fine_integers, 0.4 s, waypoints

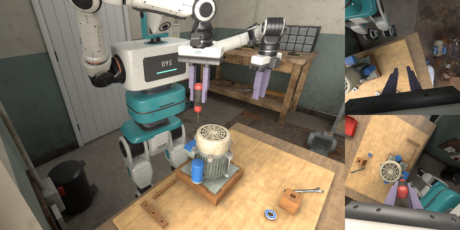R 368 -18 331, 0 0 -100, -87 -50 0, 29. L 399 289 270, 0 0 -100, 0 100 0, 30. Base. Camera 808 -420 597, -73 49 -49, 57 82 -2
36752,-1827,33117,27199,-15691,68,2864,39940,28895,26973,-69,-31405,-18,2968,0,0,0

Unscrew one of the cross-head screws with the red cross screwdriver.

36892,-1733,33021,31219,-3662,-66,33,39969,28859,26974,-68,-31401,-21,2968,4,0,0
